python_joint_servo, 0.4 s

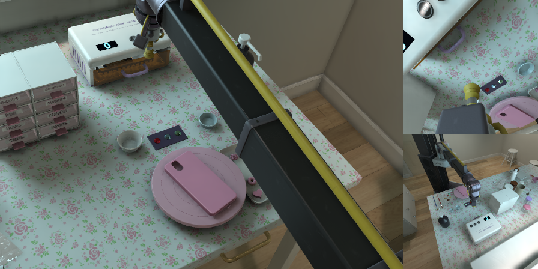R joints 48 94 241 280 0 -94 25, 724 -738 134, 0 0 -100, -95 -30 0, 40. Torso joints 501. Camera 498 93 856, 6 -66 -75, -96 -24 14
arm.servo_j([0.830, 1.637, 0.241, 0.280, -0.002, -1.634, 0.431])
arm.gripper.move(0.040)
torso.move(0.501)

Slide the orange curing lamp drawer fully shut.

finish()
